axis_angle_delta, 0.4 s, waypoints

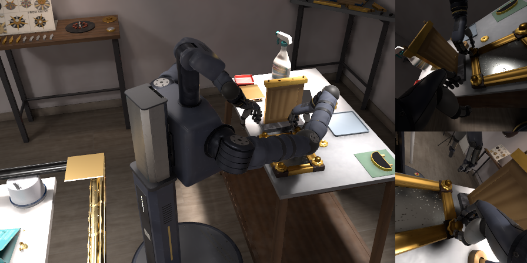R 602 -19 807, 0 0 -100, -48 88 0, 23, tips 16 28 124, 21 66 125, 4 66 125, -12 62 122, -27 63 109. L 407 80 854, 0 0 -100, -100 1 0, 58, tips 15 -10 124, 21 -84 126, 4 -83 125, -12 -84 122, -28 -86 109. Base. Camera -561 -975 1887, 44 67 -60, 83 -56 -2

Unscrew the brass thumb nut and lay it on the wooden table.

right position: 0.0 -0.2 -0.1; rotation: -0.01 0.00 -1.00 43.9; gripper: 2.3; thumb: 0.0 0.0 0.0; index: 0.0 0.0 0.0; middle: 0.0 0.0 0.0; ring: 0.0 0.1 0.0; little: 0.0 0.2 0.0
left position: 0.0 0.0 0.0; gripper: 5.8; thumb: 0.0 0.0 0.0; index: 0.0 0.0 0.0; ring: 0.0 0.0 0.0
base: 0.0 0.0 0.0
